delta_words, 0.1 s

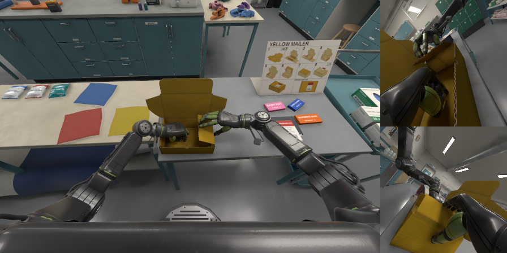R 85 537 371, -70 71 4, -71 -71 6, 83, tips 15 -1 126, 21 96 127, 4 99 125, -12 96 122, -28 95 107. L -30 615 363, 32 94 10, -90 33 -29, 0, tips 21 -44 80, 17 -47 124, 6 -43 74, -10 -40 66, -22 -38 60. Base. Head 0 54. Camera 1430, 0 81 59, 100 0 0

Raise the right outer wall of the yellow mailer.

R down 3 tipaway 0 close 3t500502500i500501500m500499500r500499500l499501499 L left 2 down 9 near 2 tipleft 1t501499500i501506498m500500500r500500500l500500500 B500500500
